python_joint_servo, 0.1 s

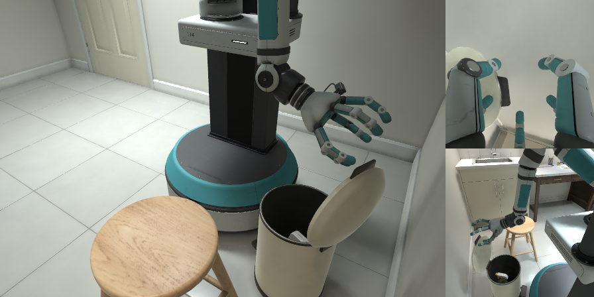R joints -52 46 124 145 60 -107, 329 541 658, 10 92 -37, 93 4 36, 110, tips 0 -63 146, 60 -20 147, 37 51 146, -37 51 146, -60 -19 146. Torso joints 457. Camera 935 585 1002, -69 -46 -56, -55 83 -2
arm.servo_j([-0.902, 0.798, 2.162, 2.538, 1.046, -1.861])
arm.gripper.move(0.110)
arm.move_thumb(0.000, -0.063, 0.146)
arm.move_index(0.060, -0.020, 0.147)
arm.move_middle(0.037, 0.051, 0.146)
arm.move_ring(-0.037, 0.051, 0.146)
arm.move_little(-0.060, -0.019, 0.146)
torso.move(0.457)

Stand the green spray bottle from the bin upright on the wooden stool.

arm.servo_j([-0.906, 0.739, 2.261, 2.554, 0.930, -1.853])
arm.move_index(0.060, -0.019, 0.147)
arm.move_little(-0.061, -0.019, 0.146)
